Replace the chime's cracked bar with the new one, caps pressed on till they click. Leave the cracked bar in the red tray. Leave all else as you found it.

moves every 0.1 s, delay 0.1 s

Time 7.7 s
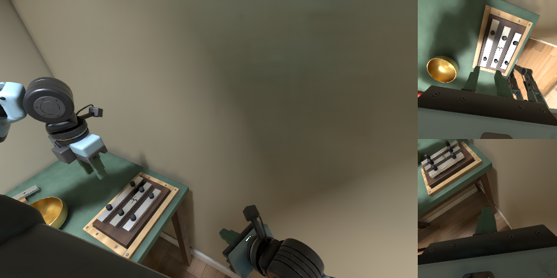C540 R507627303450568554575502567000e584625222 L424596326499600500592501460034e364529278

R450487516501485500500 L508525490
R450489516501485500500 L508525491500501500500
R449492516501485501500 L508525491500502500500
R449495516501485501500 L508524491
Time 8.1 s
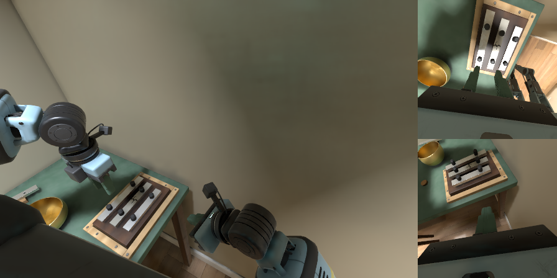C540 R484622310439568541557501582000e571622241 L427607322499600500591501458034e365531281

R449497516501485500500 L507521492500501500500
R450498516501485500500 L506518494
R454499515501486501500 L505515495500501499500
R459499513500488501500e474475524 L504512495
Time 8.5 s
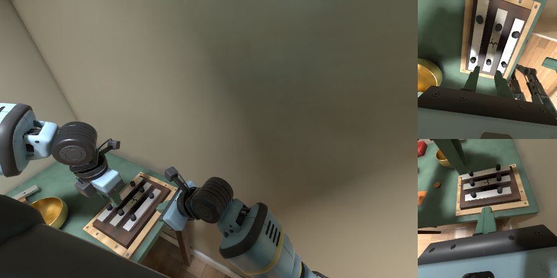C540 R459621318430567525534500594000e553611258 L431617318500600500590500456034e368530286

R470499510500491500500e484475522 L502509497
R482500507501495500500e494480517 L502505498
R492502504500498500500e499490509 L501503499
hold
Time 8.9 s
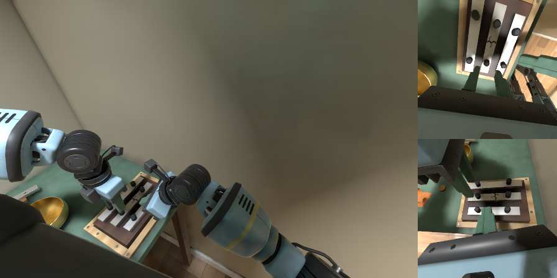C540 R450621321428567519525500597000e549603266 L431620317500600500590500456034e369530288

L500500500
hold
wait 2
R497509503e501497502 L499510502500501500500
R493518505e500494505 L499519503
